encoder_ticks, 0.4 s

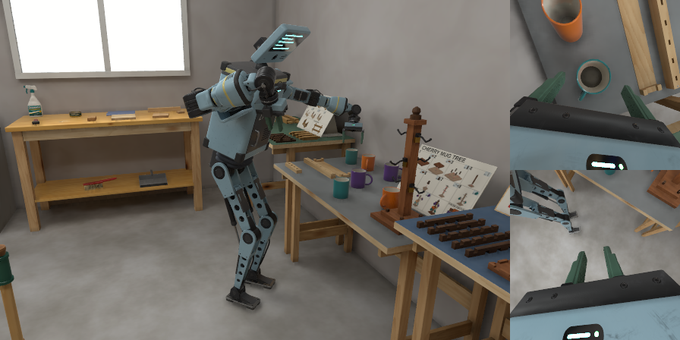R joints 135 88 -98 94 120 -105 -76, 364 -490 427, 0 45 -89, 100 0 0, 32. L joints 69 70 -65 42 115 -82 -110, 415 644 144, 11 -42 -90, -96 -27 1, 104. Torso joints 475. Base. Camera 952 -1828 706, -43 85 -29, 89 45 0
3581,3054,933,3118,3411,857,1182,32,2834,2844,1311,2528,3354,1116,794,104,475,0,0,2048

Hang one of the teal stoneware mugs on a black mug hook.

3581,3053,933,3117,3411,857,1182,32,2808,2817,1317,2494,3356,1143,781,104,475,0,0,2048
